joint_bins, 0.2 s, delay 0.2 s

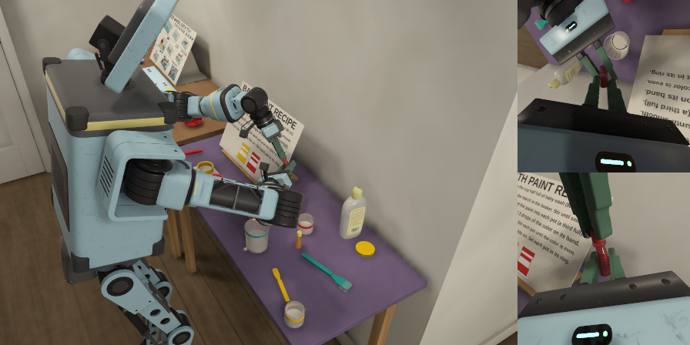R joints 80 23 -119 90 -53 -60 -76, 558 -21 186, 86 51 6, 41 -76 51, 19. L joints 67 15 -55 91 52 -82 44, 532 -7 232, 28 -40 -87, 30 90 -32, 15. Torso joints 500. Base. Camera -166 -1076 1127, 39 69 -61, 87 -49 0

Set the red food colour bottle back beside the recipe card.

128 128 128 128 128 128 128 23 136 132 116 128 135 136 62 23 128 128 128 128
